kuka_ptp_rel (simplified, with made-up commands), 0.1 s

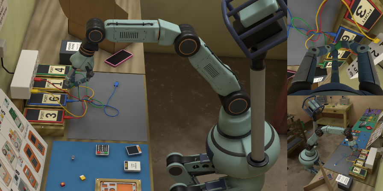R joints -5 23 54 -2 71 12, 663 43 133, 31 1 -95, 94 -13 31, 16, tips 0 -11 146, 24 13 146, -9 5 146. Torso joints 20. Base. Camera 556 1529 1227, -9 -79 -61, -99 5 9

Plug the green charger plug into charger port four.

PTP_REL {A1 0.93, A2 -0.46, A3 1.33, A4 0.71, A5 -3.26, A6 5.40}
GRIP(1.2)
